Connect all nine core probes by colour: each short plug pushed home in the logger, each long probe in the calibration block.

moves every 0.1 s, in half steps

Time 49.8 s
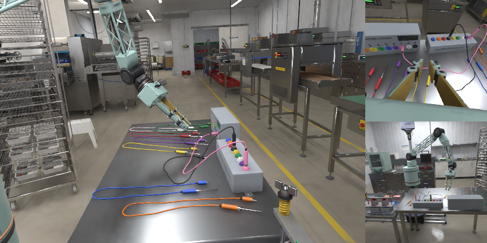C516 R496586532569568476470497405022e419417510

R463560475492514462500
R468568482491512467500
R474564484493510474500
R483550489
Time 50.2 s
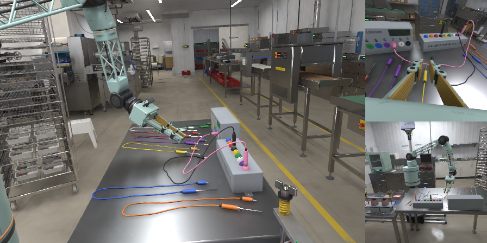C516 R490599528580551467462500408022e411440525

R491530492499502494500
hold
hold
R500500500499500502500
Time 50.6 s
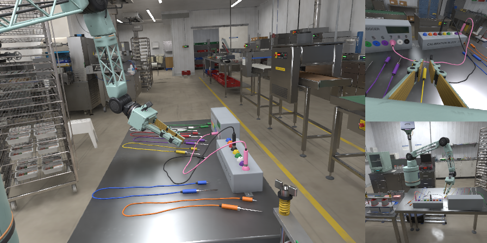C516 R489601528580550467462500408022e410445527

R500500500
hold
R500506500
R502522501
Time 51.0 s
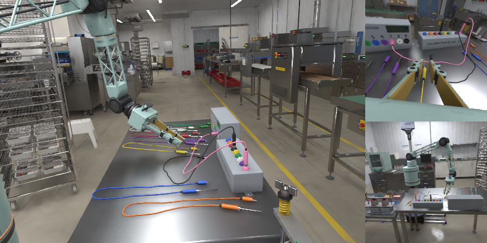C516 R489603528580550467462500408022e410446527

R503534500500502500500
R501540498
R498536499
R499524502
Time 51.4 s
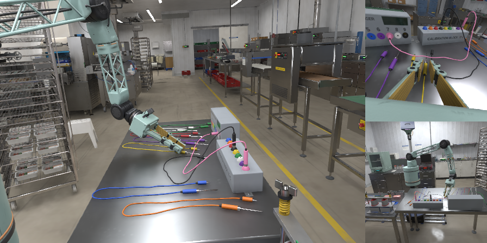C516 R490610528580550465460500408022e411453529

R500514500
hold
hold
hold
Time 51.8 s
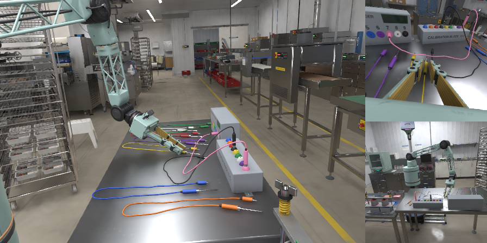C516 R490612528580550466461500408022e411455529

hold
R500500500500500500478
hold
hold
hold
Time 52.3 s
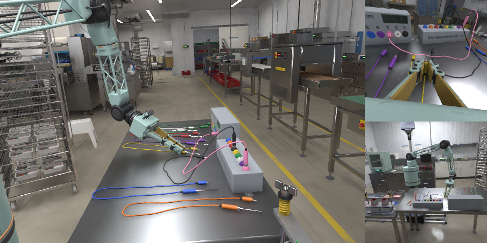C516 R490612528580550466461500408013e411455529

hold
hold
R500498500
R500480500
R498458499502500504500
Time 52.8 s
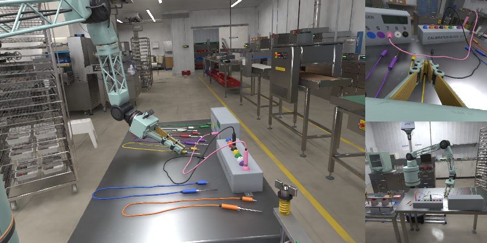C516 R490610528580550466461500408012e411454529

R499430494503498513500
R505412491502498520500
R510406488504498524500
R513412484504498527500
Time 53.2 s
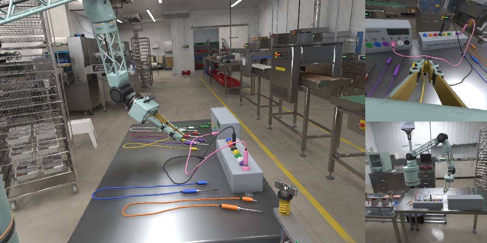C516 R490593526575560470464498407012e413429520

R514414486504496529500
R517410485505496532500
R520408485503496534500
R522408482505496535500
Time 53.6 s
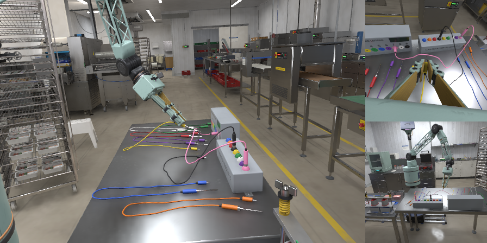C516 R493574523561575476469494405012e418402501

R526410480506496533500
R528416479506494531500
R530426478506494528500
R533434475504496527500
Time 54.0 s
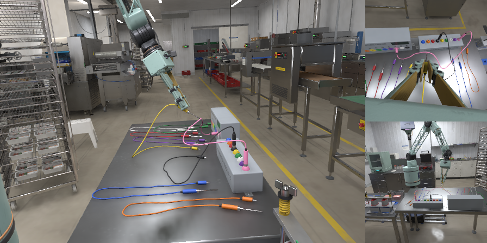C516 R499556518544588482476492403012e423383481

R536440472504496527500
R538444469504496527500
R543448466505496525500
R551456459504496527500
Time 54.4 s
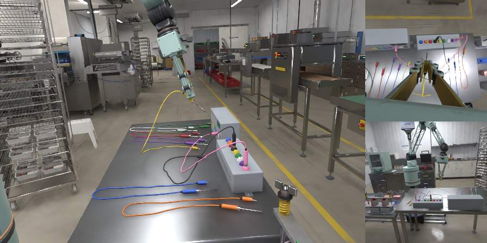C516 R507543511527595486481491402012e429375466

R558464451504494529500
R567474443506494531500
R575482437506494533500
R577492437508492535500
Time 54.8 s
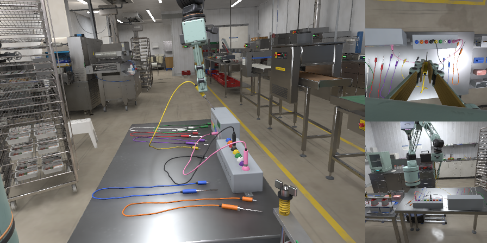C516 R520537499505599490487491401012e444377453

R579506438508492535500
R576522438506494533500
R572534443506494533500
R562546455505494532500
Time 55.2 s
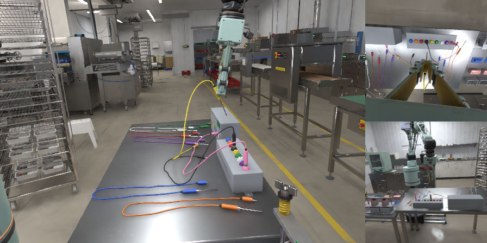C516 R536540487480598495495494400012e466393444

R553554466506494531500
R544562474504494527500
R539566478505494525500
R532570482505496522500
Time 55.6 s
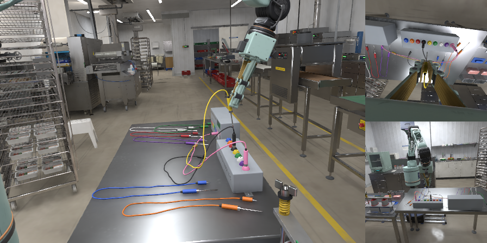C516 R546551480459591498501498400012e485419441

R527576483503496518500
R521576486501498514500
R512560492
R504538495500500500500
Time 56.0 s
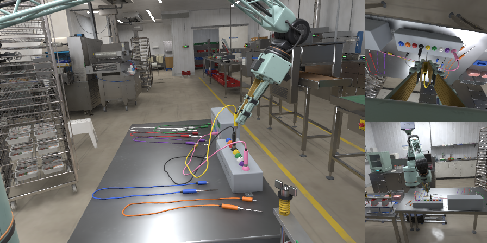C516 R551566478449586498503500400012e495441440

R498514499
R500504500
hold
hold
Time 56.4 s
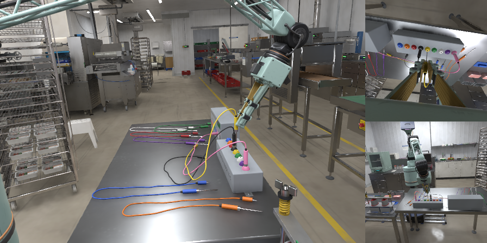C516 R551568478450587498503500400012e495441440

hold
R501506498502500501500
R500512497
R500516497500500503500
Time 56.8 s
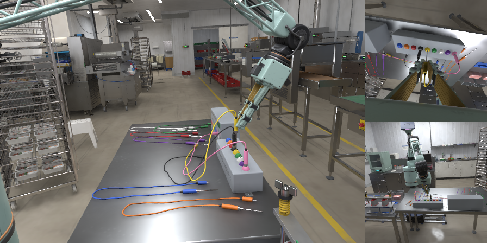C516 R551569477449586499503500400012e495442440

R500516500
hold
hold
hold
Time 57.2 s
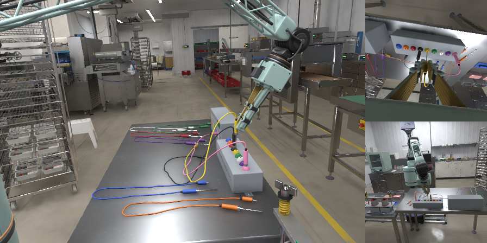C516 R551571477449586499503500400012e496445440

R500500500
R500504500
R500522500
R500542500
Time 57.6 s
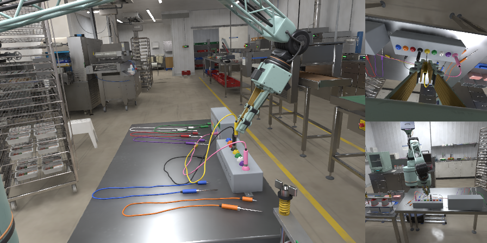C516 R551574477449586498503500400012e496446440

R500556500
R500556500
R500552500
R500552500
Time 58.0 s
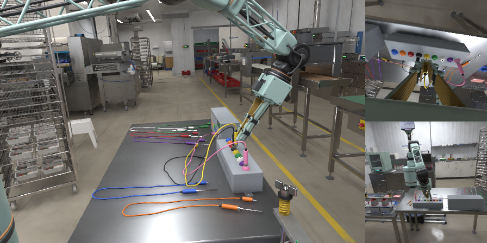C516 R551584477447585498503500400012e499455441

R500546500
R500532500
R500520500
R500514500
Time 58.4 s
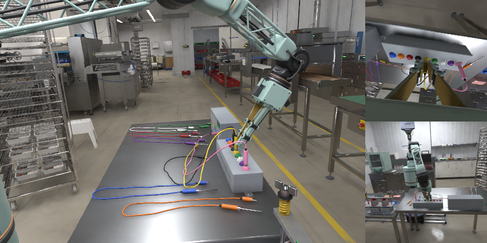C516 R551587477448585499503500400012e499458441

R500504500
R500496500
R500494500
hold
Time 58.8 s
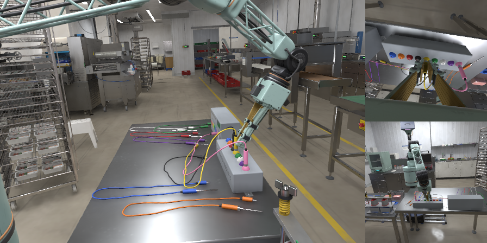C516 R551587477449586499503500400012e499455441

R503494500500500500500
hold
R503494500500500500510
R502494501500500500506
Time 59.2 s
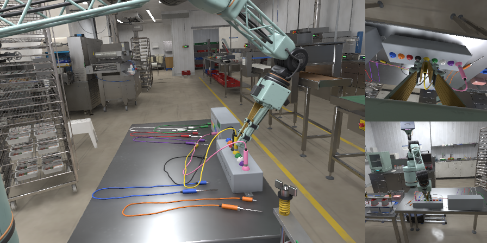C516 R551587477449586499503500400019e499455441

hold
hold
R498502499
hold
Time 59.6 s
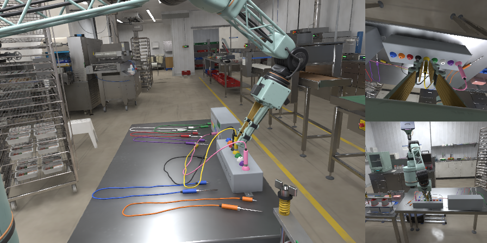C516 R551586477449586499503500400019e499455441

R500496500
R502478501
R503454503
R498426509501496498500
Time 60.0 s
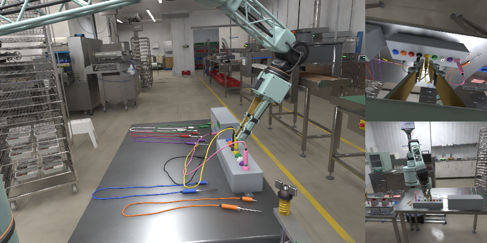C516 R551580478449586499504501400019e498452441

R490408518503490497500
R480402530505482491500
R470416543507474488500
R456446560507470488500
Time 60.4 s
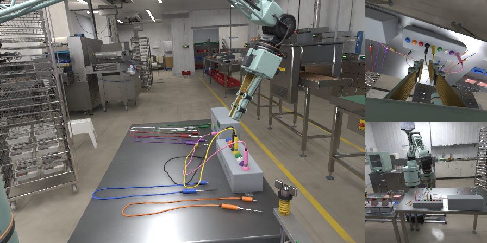C516 R546560485457590496519505402019e490432444

R445476574507468488500
R440502580507466488500
R441514581509466486500
R443524580509468486500
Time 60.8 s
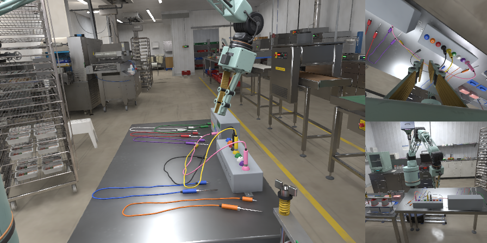C516 R534561503467594492544507410019e477420456

R442528577510468485500
R442530577510468485500
R442530577511470486500
R445540574511470486500
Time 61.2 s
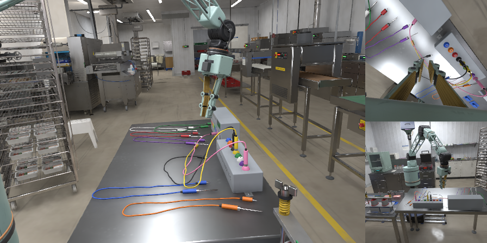C516 R521569520480598492565507424019e466414468

R447546568511468486500
R451554563511468486500
R455564559511470483500
R461574551513470484500
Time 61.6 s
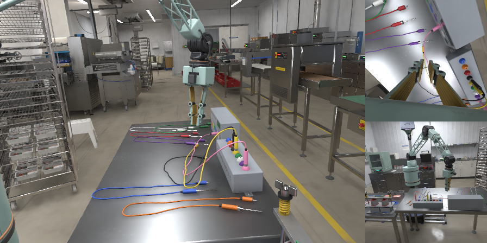C516 R511582533492600495582503442019e457414479

R466580545511470486500
R474582535509476489500
R477578528506484492500
R486558517
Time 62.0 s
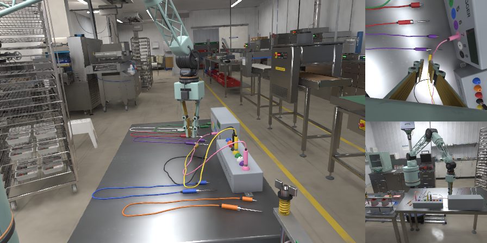C516 R505599541499600498590500457019e454422488

R492536509504498498500
R498514506
hold
hold
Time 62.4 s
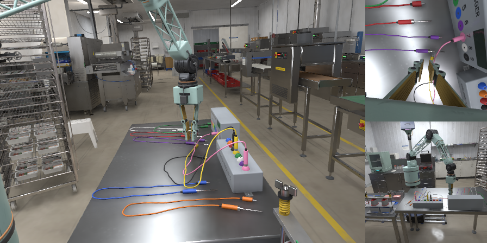C516 R504602542500600500590500457019e454424490

hold
hold
hold
R500510500
R500522500500502500500
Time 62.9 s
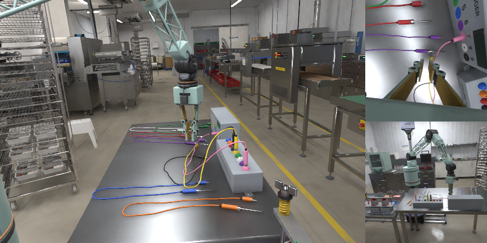C516 R504602542500600500590500457019e454425490

R503530500500504500500
R504528498500504500500
R513518493
R522508489500502500500
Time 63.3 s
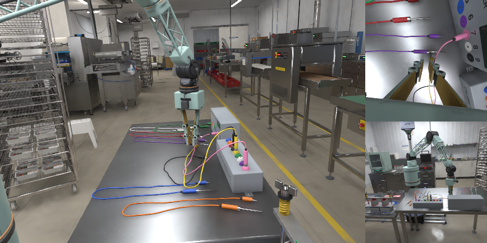C516 R506608541500600500589500455019e456430490

R522502489
R513500493
R507500498
hold
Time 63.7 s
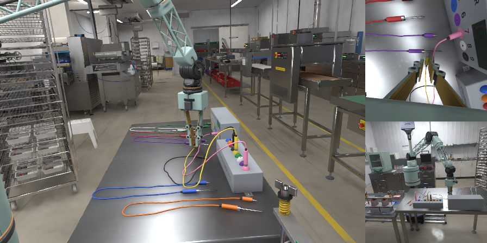C516 R509608540499600500589500454019e458431489

R500500500
hold
hold
R500508500
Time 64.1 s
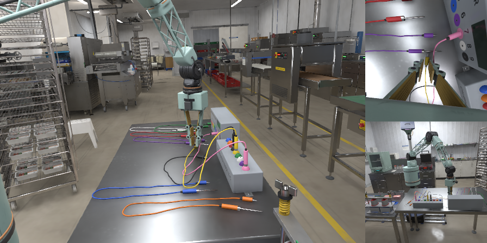C516 R509608540500600500589500454019e458430489

R500516500500502500500
R500518500
R500514500
hold
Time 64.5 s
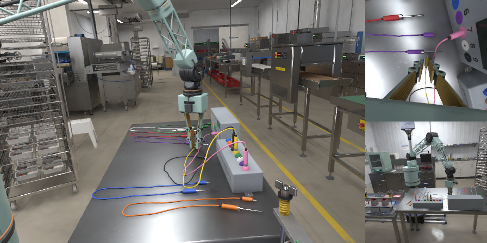C516 R509612540500600500588500453019e459433490

hold
hold
hold
hold
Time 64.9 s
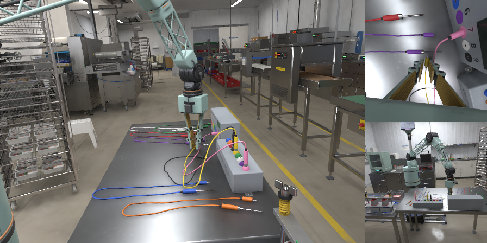C516 R509612540500600500588500453019e459433490

R500500500500500500481
hold
hold
hold
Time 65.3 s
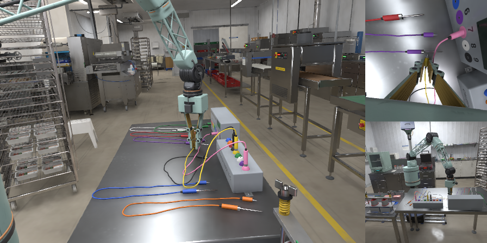C516 R509612540500600500588500453012e459433490

hold
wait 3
R500478500500502500500
R499452502500506500500
R498430509500518500500
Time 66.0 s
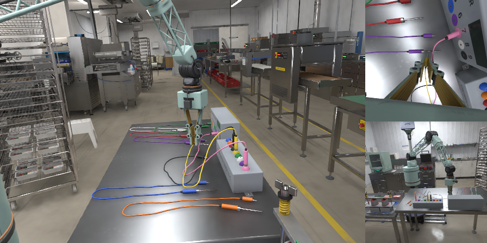C516 R509605540500600500587500450012e458429489

R498426519500530500500
R500432528499536502500
R504440537499538502500
R511454550499538502500
